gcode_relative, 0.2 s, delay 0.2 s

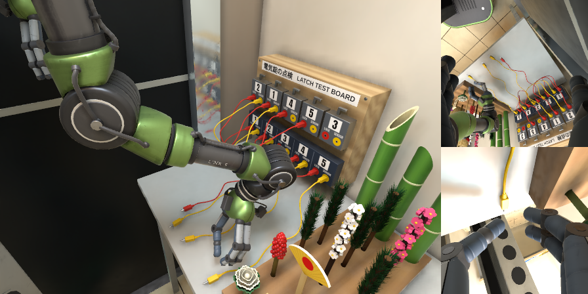R 51 -428 846, -57 34 -75, -77 -54 35, 22, tips 0 -20 145, 12 19 147, -12 19 146. L 309 -92 1223, 8 -21 -97, 96 -26 14, 126, tips 0 75 145, 12 -74 147, -12 -74 147. Base. Camera -282 -404 1370, 83 -4 -56, -5 -100 0

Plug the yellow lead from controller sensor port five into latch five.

T1 G91 G1 X-0.6 Y1.2 Z-2.4 A0.4 B0.1 C-0.1 S22.0
T2 G91 G1 X0.0 Y0.4 Z0.0
